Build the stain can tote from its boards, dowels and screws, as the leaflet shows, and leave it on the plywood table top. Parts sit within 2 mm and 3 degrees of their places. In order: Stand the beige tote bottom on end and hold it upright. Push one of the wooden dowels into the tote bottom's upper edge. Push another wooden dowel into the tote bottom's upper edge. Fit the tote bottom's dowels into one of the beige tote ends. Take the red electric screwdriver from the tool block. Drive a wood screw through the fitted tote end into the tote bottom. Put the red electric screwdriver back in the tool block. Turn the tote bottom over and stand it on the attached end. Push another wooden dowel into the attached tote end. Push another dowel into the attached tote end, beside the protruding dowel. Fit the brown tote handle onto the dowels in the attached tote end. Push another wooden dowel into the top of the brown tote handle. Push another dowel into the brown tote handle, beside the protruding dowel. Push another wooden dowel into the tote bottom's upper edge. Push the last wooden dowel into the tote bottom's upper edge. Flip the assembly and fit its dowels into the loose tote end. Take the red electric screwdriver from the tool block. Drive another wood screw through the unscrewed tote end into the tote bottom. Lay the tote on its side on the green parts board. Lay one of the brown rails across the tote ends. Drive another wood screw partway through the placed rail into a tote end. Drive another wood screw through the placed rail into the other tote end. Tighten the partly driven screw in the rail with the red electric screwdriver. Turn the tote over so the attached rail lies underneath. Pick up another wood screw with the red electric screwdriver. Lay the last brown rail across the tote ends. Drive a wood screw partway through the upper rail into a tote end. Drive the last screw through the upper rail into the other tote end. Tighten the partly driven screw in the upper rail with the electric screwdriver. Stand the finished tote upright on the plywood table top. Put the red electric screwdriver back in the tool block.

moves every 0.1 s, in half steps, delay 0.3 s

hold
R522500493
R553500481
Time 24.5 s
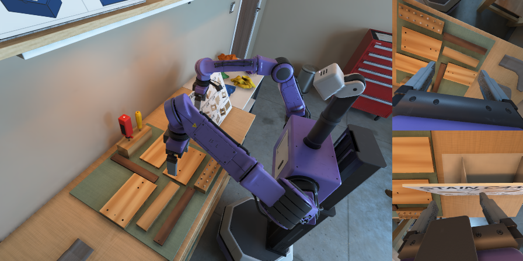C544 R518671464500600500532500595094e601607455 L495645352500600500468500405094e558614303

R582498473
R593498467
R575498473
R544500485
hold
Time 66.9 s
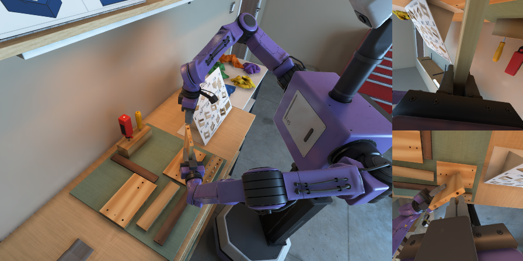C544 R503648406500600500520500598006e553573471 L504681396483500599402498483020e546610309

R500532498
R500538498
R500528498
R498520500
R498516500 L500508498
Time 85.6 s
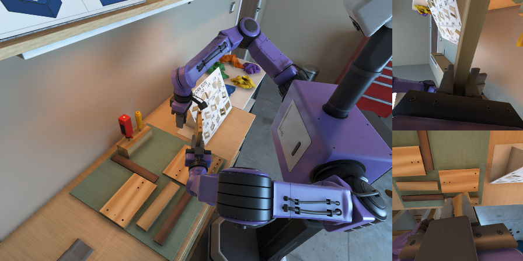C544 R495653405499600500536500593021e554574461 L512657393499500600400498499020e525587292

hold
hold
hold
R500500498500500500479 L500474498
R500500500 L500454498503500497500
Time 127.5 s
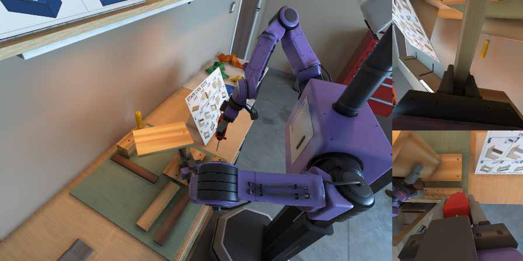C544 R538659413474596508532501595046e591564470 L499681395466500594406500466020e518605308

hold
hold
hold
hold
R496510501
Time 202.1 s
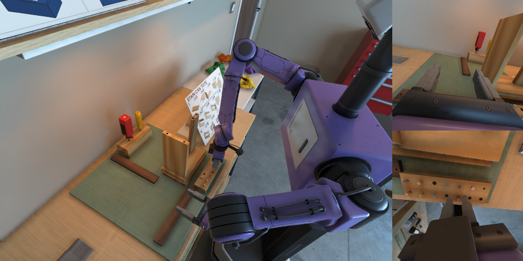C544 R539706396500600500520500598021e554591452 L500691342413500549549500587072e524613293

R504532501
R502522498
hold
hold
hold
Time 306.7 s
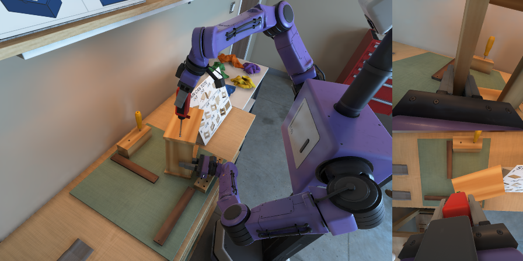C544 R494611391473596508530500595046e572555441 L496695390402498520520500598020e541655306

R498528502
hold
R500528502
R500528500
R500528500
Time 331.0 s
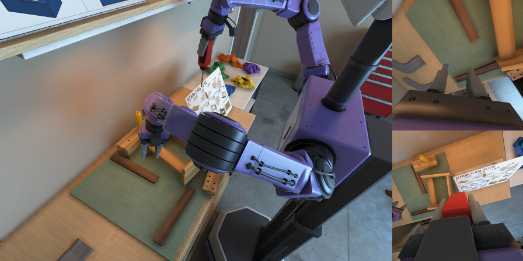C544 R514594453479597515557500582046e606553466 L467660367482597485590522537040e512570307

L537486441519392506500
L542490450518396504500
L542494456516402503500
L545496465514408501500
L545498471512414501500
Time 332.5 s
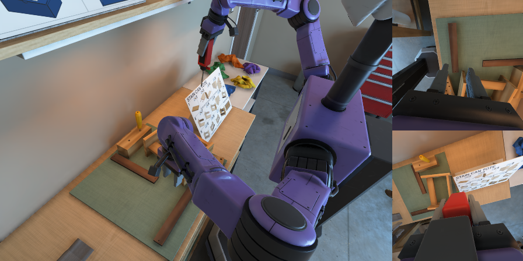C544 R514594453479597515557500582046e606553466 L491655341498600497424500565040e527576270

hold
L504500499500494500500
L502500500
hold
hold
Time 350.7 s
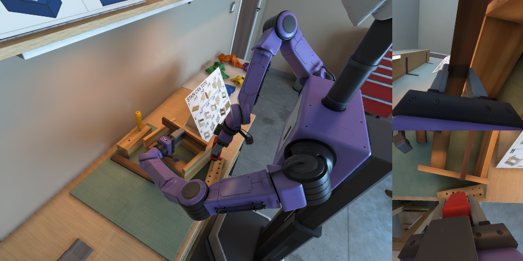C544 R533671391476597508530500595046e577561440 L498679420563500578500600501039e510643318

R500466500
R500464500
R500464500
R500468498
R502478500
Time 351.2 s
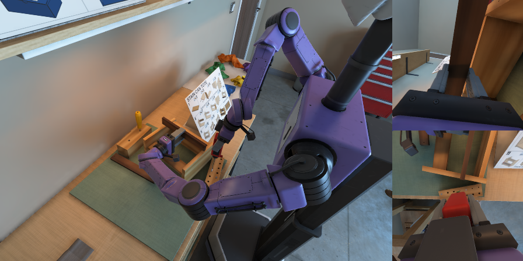C544 R533665391476597508530500595046e580559442 L498679420563500578500600501039e510643318

hold
R500496500
hold
hold
L500484498
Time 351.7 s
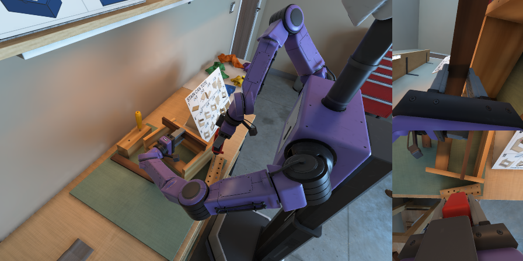C544 R533659391476597508530500595046e583556444 L498679420563500578500600501039e510643318

L502474500
L500486500
L502510500
L500520500
L502514500
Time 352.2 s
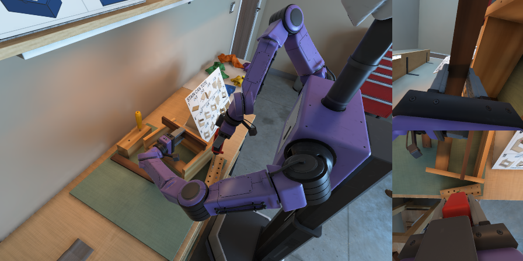C544 R533659391476597508530500595046e582557444 L498677420563500578500600500039e510642317

hold
hold
hold
L500508498
L500518500
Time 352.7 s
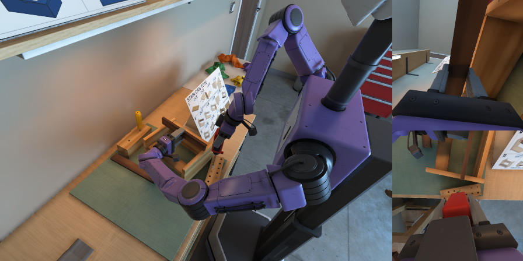C544 R533659391476597508530500595046e582557444 L498679420563500578500600501039e510643318

L500526500
L500526500
hold
L502508498
hold
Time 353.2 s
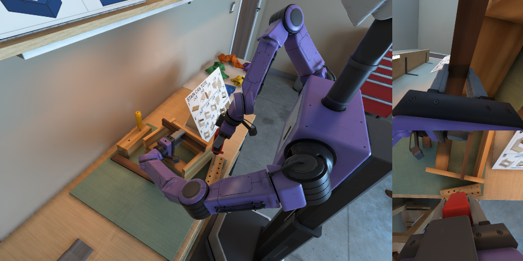C544 R533659391476597508530500595046e583557444 L498682420563500578500600501039e511644319

hold
hold
L500506498500500502517
hold
L500500500
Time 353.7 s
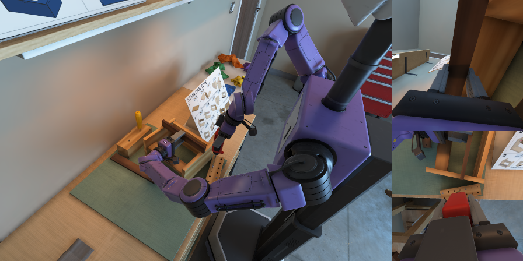C544 R533659391476597508530500595046e582557444 L498683420563499578501600501039e511645321

hold
L492498490
L476500470498500502500
L470502461492500507500
L475506466482502517500
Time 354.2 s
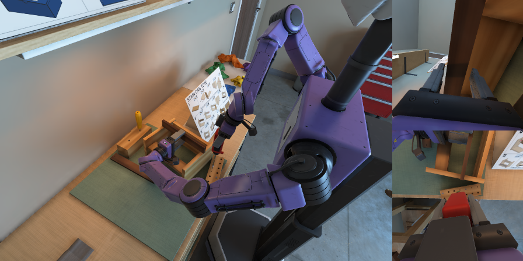C544 R533659391476597508530500595046e582557444 L498684420563499578500600501056e511645320

L486506479474504525500
L491508484471506531500
L494504482470508534500
L496502481472512535500
L497500477474514535500
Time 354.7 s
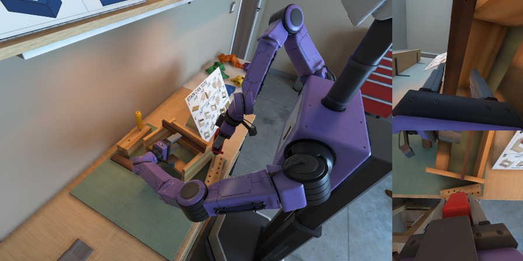C544 R533659390476597508530500595046e583557444 L493685414563514576490599490056e509641316

L499498477476514536500
L501494478477514538500
L501492478477516538500
L503490478479516538500
L503488478479516538500
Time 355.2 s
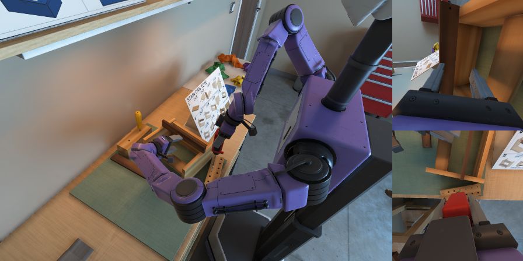C544 R533659391476597508530500595046e582557444 L492686409561545565463589473056e505630311

L502486480481516539500
L500484482481516539500
L499482484483516539500
L499480485483516539500
L499478487483516539500
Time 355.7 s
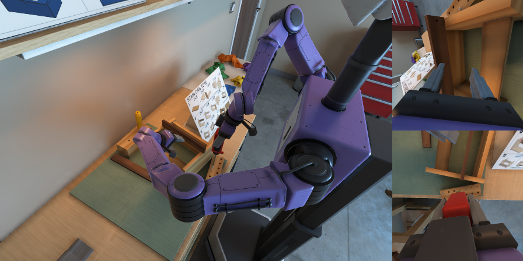C544 R533659391476597508530500595046e582557444 L493683404551570550436570467056e502619307

L498476489485514540500
L498474491485514542500
L495472493485512542500
L492468498485512542500
L491466502487510542500
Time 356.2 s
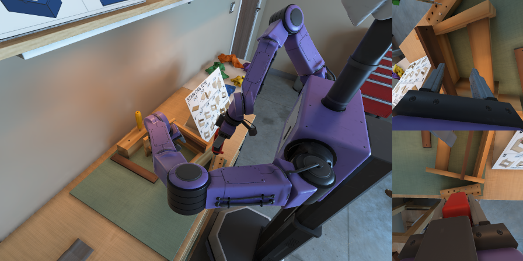C544 R533659391476597508530500595046e582557444 L492679402532588535416543468056e501607306

L494466509487510542500e499494512
L489464514487506542500e495548503
Re500500500 L485460521487498540500e493580515
Re500500502 L479454532488488538500e494582536
L482452543489478532500e499574561
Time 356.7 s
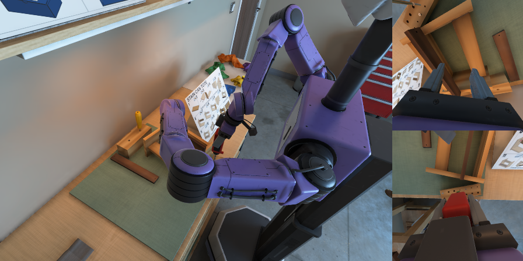C544 R533659391476597508530500595046e582557444 L491672402504597524404511473056e502597308

L493458552489468522500e505572583
L505470552490460508500e510564586
L518486547493458494500e516562585
L526500538495458487500e521560574
L530510531496458481500e526562567
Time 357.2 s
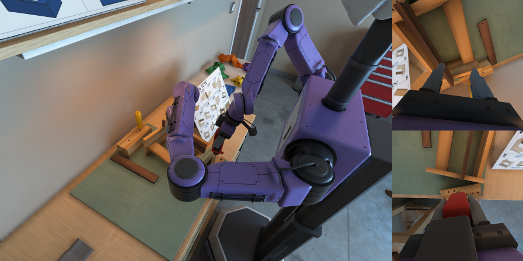C544 R533659390476597508530500595046e582557444 L487662410479597513409486461056e501614317

L533522526494460478500e530562560
L535532520495462476500e534566550
R502498500 L533548515495464476500e536568541
L527564510496470479500e539572529
L517568506497478485500e535562518
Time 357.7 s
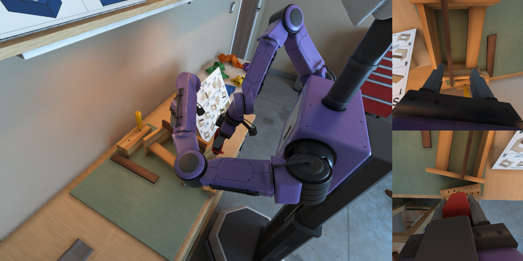C544 R533659390476597508530500595046e582557444 L493663417488599504424493435056e506627333

L510548502e523540509
Le512518503
hold
hold
hold
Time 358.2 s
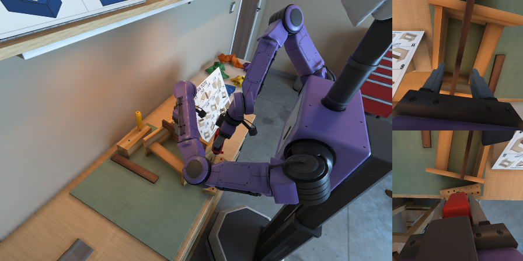C544 R533659391476597508530500595046e583557444 L497675419500600500437500422056e513640339

L500500498500500500486
hold
hold
hold
L500508500
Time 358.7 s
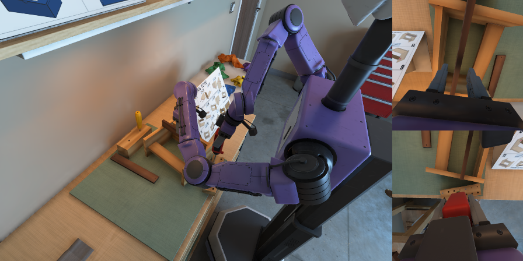C544 R533659391476597508530500595046e582557444 L497675419500600500437500423042e513641339

L500530500
L500552500500498500500
L500564500
L502558500
L502538500
hold
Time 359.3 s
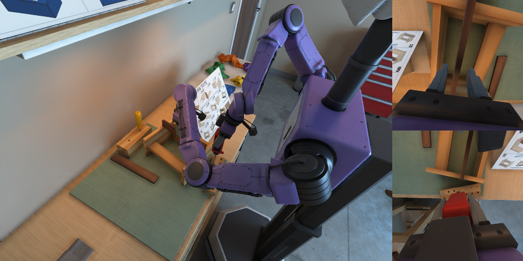C544 R533659391476597508530500595046e582557444 L497679419500600500437500422042e515643339

hold
hold
hold
hold
L500500500500500500460
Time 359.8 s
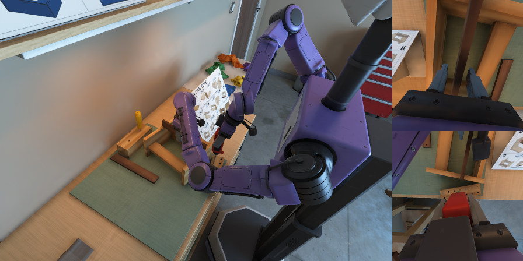C544 R533659391476597508530500595046e582557444 L497687419500600500437500422042e517648339

L500498500500500500460
L500498500500500500464
hold
hold
hold
hold
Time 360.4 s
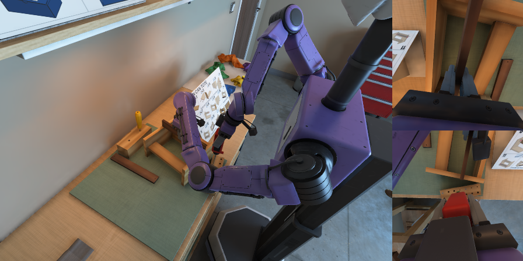C544 R533659391476597508530500595046e582557444 L497687419500600500437500422016e517647339

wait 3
R500470500495492497500 L502484500505500495500
R498438500491484494500e523506556 L503470503512502490500
R496404507489476494500e537504576 L501470504522502484500
R492390517493474496500e542502571 L497482505529502480500
R475386531498472502500e541500558 L489492506532502474500
R455394537503474505500e530502541 L485494503535502473500
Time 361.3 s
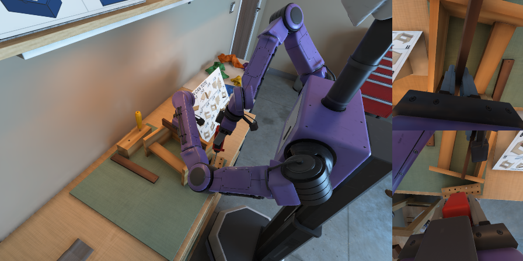C544 R533653390477597503525502597046e584557448 L497684420503600505437506422016e517647338

R438414540507476506500e511508525 L483496502537504473500
R433438537509478506500 L483498502536504475500
R452464524507486506500 L485498503535504473500
R475484511 L487498503535502473500e502510480
R495494503 L491498504535502473500e494502472
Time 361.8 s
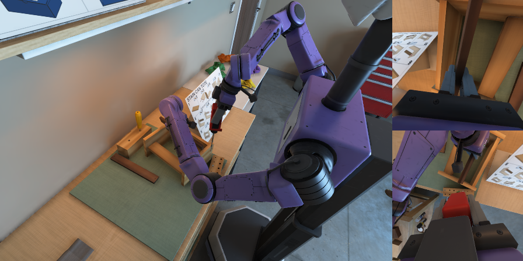C544 R525632397476597499506503600046e591558460 L495682421522593529439536429016e520653334

L493496505535502473500e488496469
L497496503535502473500e491498474
L499498504535502471500
L503498503533502470500
L507498504533502470500
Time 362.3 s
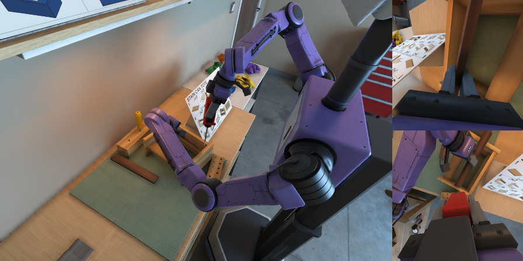C544 R520629400474597500501500600046e590558460 L493682422541576550448564444016e521656329

L512498503533500470500
L514500503533500470500
L516498501533500470500
L518498502533500470500
L522496501531498470500
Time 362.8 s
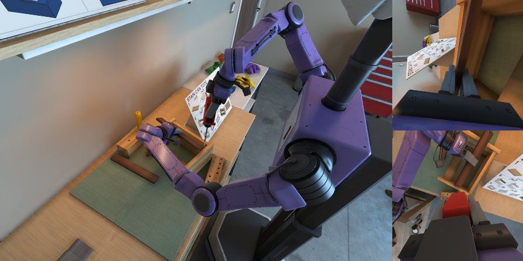C544 R520629400474597500501500600046e590558460 L494682423556551566464586464016e521657326

L524494501531496470500
L522492501531496470500
L521496498531496470500
L516510499524498475500e507506504
L510524500516498483500e499500506
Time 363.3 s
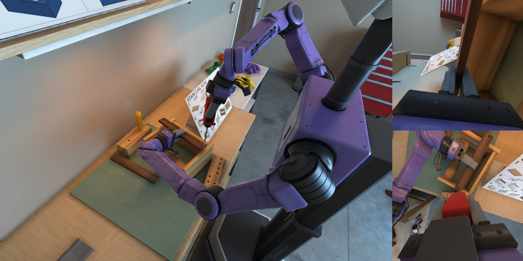C544 R520629400474597500501500600046e590558460 L498681423563520575485598486016e524660324

L504522501508500492500
hold
hold
hold
hold
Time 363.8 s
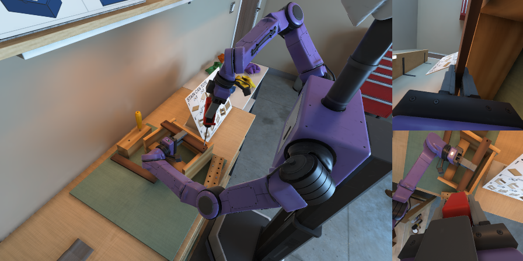C544 R520629400474597500501500600046e590559460 L500684423563500578500600500016e525661325

hold
R502498498
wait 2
L502498500500500498500
L504498501
L504500501e495496497
R502500500 L502506500e492492498
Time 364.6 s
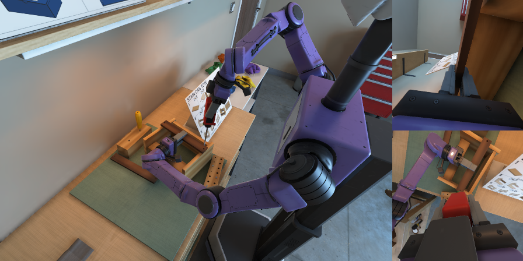C544 R520629400474597500501500600046e590558460 L500684423563500577500600500016e525661326

R502514500 L500510500e490490500
R502526500 L498510502e491492504
R502526500
hold
L500500500
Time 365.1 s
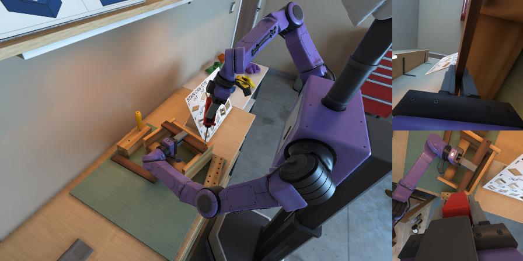C544 R520629400474597500501500600046e590558460 L501685423563499577501600500016e524660326

hold
hold
L502490498
L505484497
L503488497e495496487
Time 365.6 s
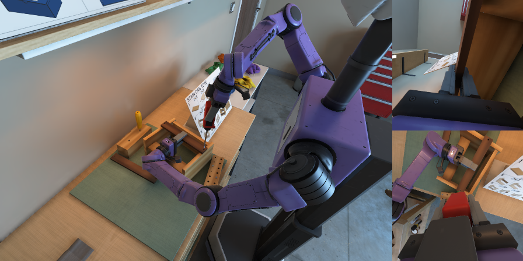C544 R520633400474597500501500600046e589560460 L500686423563499577501600500016e523659326

R500498498 L503500497e491492494
L500508500500500498500e489488504
L498512500
hold
hold
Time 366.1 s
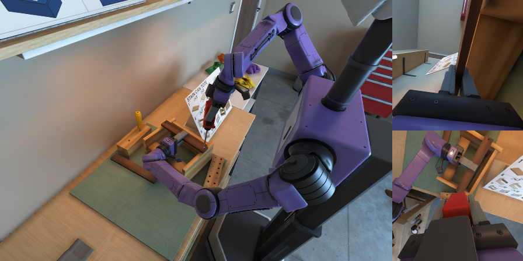C544 R520633400474597500501500600046e589559460 L501684423563499577501600500016e523659324

L502500500
hold
hold
R500512500
R500524500
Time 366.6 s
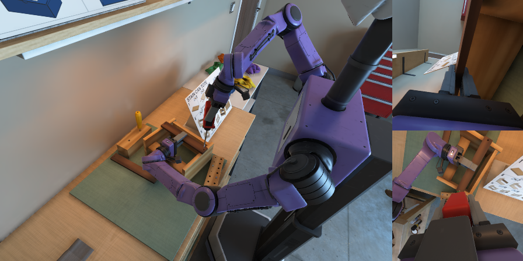C544 R520633400474597500501500600046e589559460 L501686423563499577501600500016e522658325

R502530500
R502524500
R502518500
R502520500e491512502
R502524498
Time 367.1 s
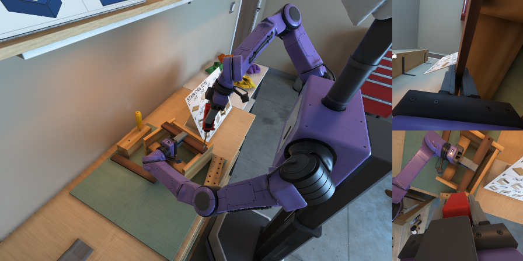C544 R520636400474597500501500600046e588560460 L501686423563499577501600500016e522658325

R504528501 Le494496499
R506532499
R498518500 L498500500
R498508500 L498500500e492492500
R502504500 Le490490500
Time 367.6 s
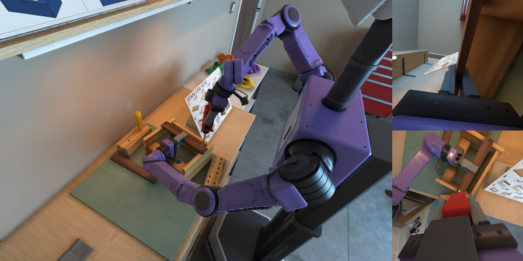C544 R520640400473596500501500600046e587561460 L501686423563499577501600501016e522658325

R502502500
hold
R500500500
hold
hold
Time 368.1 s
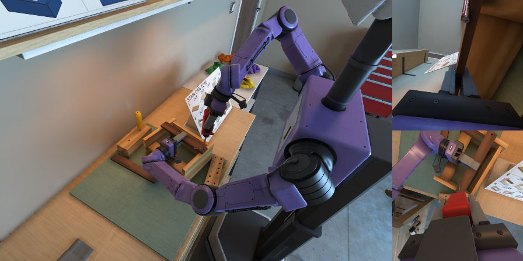C544 R520643400474597500501500600046e586562460 L500686423563499577502600500016e520656324

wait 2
R502482500 L502498500
R502466500
R502452498
R503454497e512490501
R503468497
